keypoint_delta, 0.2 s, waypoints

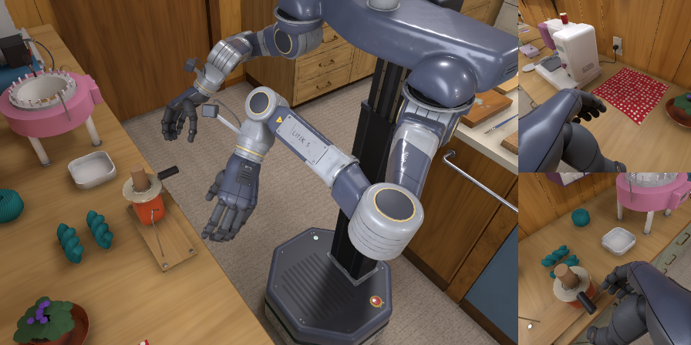R -213 700 830, -9 75 -65, -88 25 40, 58, tips 15 11 124, 21 83 125, 4 84 125, -12 84 122, -28 86 110. L -99 628 507, -52 85 -2, -6 -1 100, 80, tips 15 1 124, 21 -94 126, 4 -94 126, -13 -95 122, -27 -92 108. Camera 925, 0 71 70, 100 0 0

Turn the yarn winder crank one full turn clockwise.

done
